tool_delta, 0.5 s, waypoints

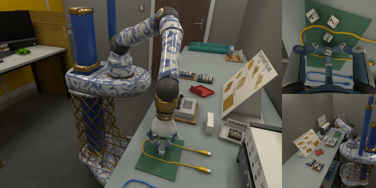R 88 504 497, 0 100 0, 80 0 -61, 18, tips 0 -17 132, 15 9 133, -15 8 133. Base. Camera 521, 1 48 88, 100 -2 0

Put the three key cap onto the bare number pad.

R551483409500501474485t500501499i496498498m504498497 B500500500
